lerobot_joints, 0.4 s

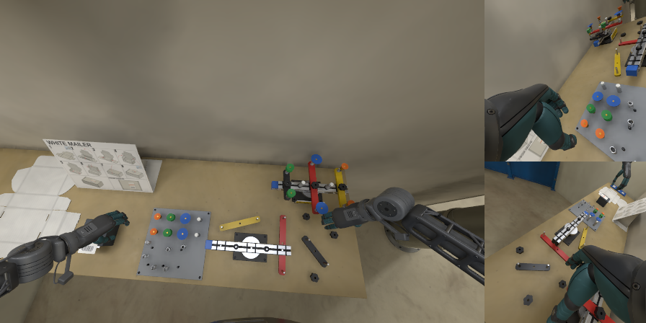R joints -50 75 16 126 79 -65 -67, 252 -380 1099, -6 -34 -94, -7 94 -33, 96, tips 15 -12 123, 21 106 124, 4 106 125, -13 107 122. L joints 30 108 -87 120 -8 9 68, 271 450 1098, 1 1 -100, -80 60 0, 45, tips 15 -17 124, 21 -77 126, 4 -77 125, -12 -77 122. Torso joints 655. Base. Camera 219 -3 1796, 40 -2 -92, -5 -100 0
{"right_j1.pos": -50.2, "right_j2.pos": 75.0, "right_j3.pos": 16.2, "right_j4.pos": 125.7, "right_j5.pos": 79.2, "right_j6.pos": -64.8, "right_j7.pos": -66.7, "right_grip.pos": 100, "right_thumb_x.pos": 15.0, "right_thumb_y.pos": -12.0, "right_thumb_z.pos": 123.1, "right_index_x.pos": 21.1, "right_index_y.pos": 105.7, "right_index_z.pos": 124.2, "right_middle_x.pos": 4.0, "right_middle_y.pos": 106.3, "right_middle_z.pos": 125.3, "right_ring_x.pos": -12.5, "right_ring_y.pos": 106.7, "right_ring_z.pos": 121.6, "left_j1.pos": 30.0, "left_j2.pos": 107.5, "left_j3.pos": -87.1, "left_j4.pos": 119.7, "left_j5.pos": -7.9, "left_j6.pos": 8.6, "left_j7.pos": 67.5, "left_grip.pos": 47, "left_thumb_x.pos": 15.1, "left_thumb_y.pos": -17.1, "left_thumb_z.pos": 124.3, "left_index_x.pos": 21.0, "left_index_y.pos": -77.0, "left_index_z.pos": 125.5, "left_middle_x.pos": 4.1, "left_middle_y.pos": -77.0, "left_middle_z.pos": 125.1, "left_ring_x.pos": -12.5, "left_ring_y.pos": -77.3, "left_ring_z.pos": 121.7, "t1.pos": 655.4, "forward.pos": 0.0, "left.pos": 0.0, "turn_left.pos": 0.0}

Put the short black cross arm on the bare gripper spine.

{"right_j1.pos": -53.4, "right_j2.pos": 66.5, "right_j3.pos": 17.5, "right_j4.pos": 124.4, "right_j5.pos": 84.4, "right_j6.pos": -70.6, "right_j7.pos": -89.3, "right_grip.pos": 100, "right_thumb_x.pos": 14.9, "right_thumb_y.pos": -12.0, "right_thumb_z.pos": 123.1, "right_index_x.pos": 21.1, "right_index_y.pos": 105.6, "right_index_z.pos": 124.2, "right_middle_x.pos": 3.9, "right_middle_y.pos": 106.3, "right_middle_z.pos": 125.3, "right_ring_x.pos": -12.6, "right_ring_y.pos": 106.7, "right_ring_z.pos": 121.6, "left_j1.pos": 29.9, "left_j2.pos": 107.6, "left_j3.pos": -87.1, "left_j4.pos": 119.8, "left_j5.pos": -7.9, "left_j6.pos": 8.6, "left_j7.pos": 67.5, "left_grip.pos": 47, "left_thumb_x.pos": 15.1, "left_thumb_y.pos": -17.0, "left_thumb_z.pos": 124.3, "left_index_x.pos": 21.0, "left_index_y.pos": -76.8, "left_index_z.pos": 125.7, "left_middle_x.pos": 4.1, "left_middle_y.pos": -77.2, "left_middle_z.pos": 125.2, "left_ring_x.pos": -12.5, "left_ring_y.pos": -77.2, "left_ring_z.pos": 121.7, "t1.pos": 655.3, "forward.pos": 0.1, "left.pos": -0.2, "turn_left.pos": 0.0}
